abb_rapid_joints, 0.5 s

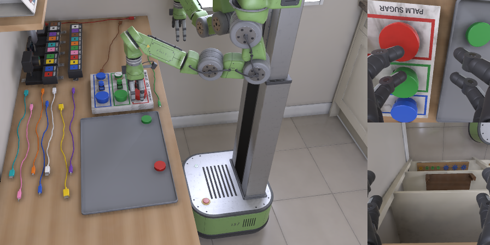R joints 73 -30 76 64 125 141 -37, 187 -543 -4, 0 0 -100, 0 100 0, 126, tips 18 -74 147, 18 74 147, -18 74 147, -18 -74 147. L joints -16 -21 96 37 60 -147 -11, 472 79 84, 0 0 -100, -6 100 0, 60, tips 18 38 146, 18 -38 146, -18 -38 146, -18 38 146. Torso joints 713. Base. Camera 551 1483 1157, -15 -74 -66, -98 17 3
T_ROB_R: MoveAbsJ [72.8,-30.1,75.5,63.8,125.5,140.8,-37.3], vmax, fine, tool0;
T_ROB_R: g_MoveTo 126.1;
T_ROB_R: Set_thumb [18.4,-73.8,146.7];
T_ROB_R: Set_index [18.4,73.7,146.7];
T_ROB_R: Set_middle [-18.4,73.7,146.7];
T_ROB_R: Set_ring [-18.4,-73.7,146.7];
T_ROB_L: MoveAbsJ [-16.5,-20.6,96.0,36.8,59.7,-147.1,-10.6], vmax, fine, tool0;
T_ROB_L: g_MoveTo 59.6;
T_ROB_L: Set_thumb [18.3,37.6,146.5];
T_ROB_L: Set_index [18.4,-38.0,146.5];
T_ROB_L: Set_middle [-18.4,-37.6,146.5];
T_ROB_L: Set_ring [-18.4,37.7,146.3];
Set_torso [712.7];
Set_base [0.0,0.0,0.0];

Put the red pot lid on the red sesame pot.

T_ROB_R: MoveAbsJ [72.9,-30.1,75.6,63.9,125.5,140.8,-37.4], vmax, fine, tool0;
T_ROB_L: MoveAbsJ [0.5,-17.7,92.8,38.2,61.0,-149.3,-27.1], vmax, fine, tool0;
T_ROB_L: g_MoveTo 59.2;
T_ROB_L: Set_thumb [18.2,37.5,146.5];
T_ROB_L: Set_index [18.4,-38.3,146.3];
T_ROB_L: Set_middle [-18.4,-38.0,146.1];
T_ROB_L: Set_ring [-18.4,37.9,145.9];
